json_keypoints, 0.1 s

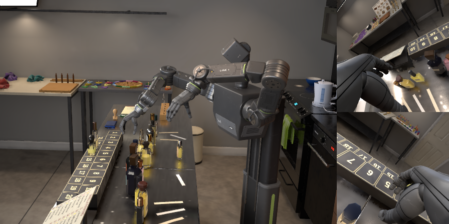R 539 -248 1114, 7 14 -99, 91 -42 0, 41, tips 13 13 105, 18 67 105, 4 66 105, -11 67 102, -24 69 92. L 447 170 1308, 0 0 -100, -100 0 0, 81, tips 13 10 103, 18 -89 104, 3 -89 105, -11 -90 102, -24 -88 86. Base. Camera 1114 1686 1810, -36 -89 -28, -93 37 2
{"right": {"points": [530.6, -264.3, 1232.7, 511.2, -235.0, 1114.0, 566.6, -260.8, 1114.3], "thumb": [12.8, 12.6, 104.7], "index": [17.7, 66.6, 105.3], "middle": [3.6, 66.1, 105.2], "ring": [-10.6, 67.2, 101.8], "little": [-23.6, 68.8, 91.5]}, "left": {"points": [446.7, 170.0, 1427.8, 396.2, 170.0, 1307.9, 496.8, 170.1, 1307.8], "thumb": [12.6, 10.3, 103.3], "index": [17.8, -89.0, 104.3], "middle": [3.4, -89.5, 105.3], "ring": [-10.6, -90.1, 102.1], "little": [-23.7, -87.8, 85.8]}, "base": [0.0, 0.0, 0.000]}

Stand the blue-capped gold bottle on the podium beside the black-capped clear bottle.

{"right": {"points": [516.0, -221.4, 1231.4, 499.1, -186.2, 1113.9, 554.1, -212.7, 1113.9], "thumb": [12.9, 12.3, 104.7], "index": [17.8, 66.1, 105.4], "middle": [3.6, 66.3, 105.2], "ring": [-10.7, 67.1, 101.8]}, "left": {"points": [447.7, 171.0, 1427.3, 397.2, 171.0, 1307.3, 497.8, 171.1, 1307.2]}}
